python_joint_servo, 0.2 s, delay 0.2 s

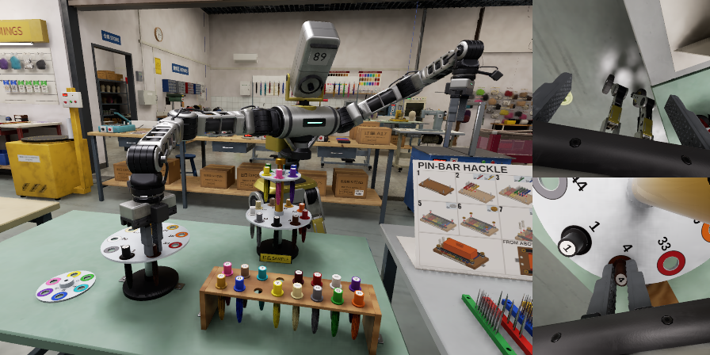R joints 103 85 -115 58 -82 80 -54, 333 -670 146, 0 0 -100, -44 90 0, 13. L joints 130 40 -109 68 -65 108 -139, 489 290 440, 1 0 -100, 23 -97 0, 110. Torso joints 409. Base. Camera 966 -772 477, -81 52 -26, 54 84 2
right.servo_j([1.791, 1.491, -2.015, 1.014, -1.436, 1.390, -0.948])
right.gripper.move(0.013)
left.servo_j([2.267, 0.695, -1.909, 1.193, -1.132, 1.878, -2.434])
left.gripper.move(0.110)
torso.move(0.409)
base.move(0.000, 0.000, 0.000)

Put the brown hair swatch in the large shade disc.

right.servo_j([1.793, 1.492, -2.013, 1.015, -1.439, 1.393, -0.947])
right.gripper.move(0.029)
